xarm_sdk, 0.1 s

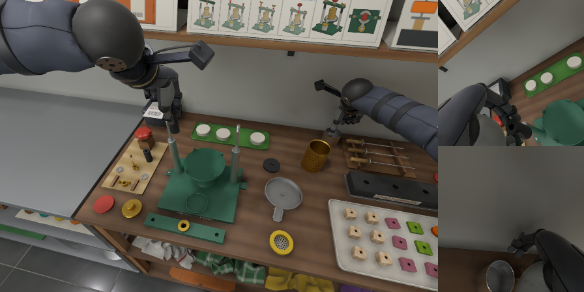R 738 -344 74, 0 0 -100, 81 -58 0, 72, tips 15 4 125, 24 90 125, 6 90 125, -10 41 66, -22 39 60. L 474 151 289, 0 0 -100, -100 -5 0, 13, tips 15 -30 124, 24 -59 126, 7 -58 125, -10 -43 56, -22 -42 51. Base. Camera 129 9 572, 68 8 -73, 11 -99 0
right.set_servo_cartesian([737.5, -343.6, 74.0, -179.9, 0.1, 54.4])
right.set_gripper_position(634)
right.move_thumb(15.1, 3.5, 124.6)
right.move_index(23.5, 90.0, 125.2)
right.move_middle(6.3, 90.3, 125.3)
right.move_ring(-9.6, 40.6, 65.9)
right.move_little(-21.5, 39.1, 59.7)
left.set_servo_cartesian([473.6, 151.3, 288.7, 180.0, 0.0, -87.2])
left.set_gripper_position(115)
left.move_thumb(15.5, -30.5, 124.1)
left.move_index(23.9, -59.1, 125.7)
left.move_middle(6.5, -57.8, 125.3)
left.move_ring(-10.3, -43.3, 55.6)
left.move_little(-21.9, -41.5, 51.1)
base.move(0.0, 0.0, 0.0)

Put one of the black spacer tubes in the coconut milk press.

right.set_servo_cartesian([737.6, -343.8, 73.8, -179.9, 0.1, 54.4])
right.set_gripper_position(632)
right.move_thumb(15.2, 3.6, 124.6)
right.move_index(23.5, 90.1, 125.2)
right.move_middle(7.0, 90.5, 125.3)
right.move_ring(-9.7, 40.8, 66.1)
right.move_little(-20.8, 38.8, 59.3)
left.set_servo_cartesian([483.0, 102.5, 302.6, 180.3, -0.2, -90.5])
left.set_gripper_position(0)
left.move_thumb(16.4, -46.5, 119.5)
left.move_index(22.1, -50.5, 122.6)
left.move_middle(5.9, -50.3, 121.8)
left.move_ring(-10.5, -42.8, 55.6)
left.move_little(-21.2, -40.7, 51.9)
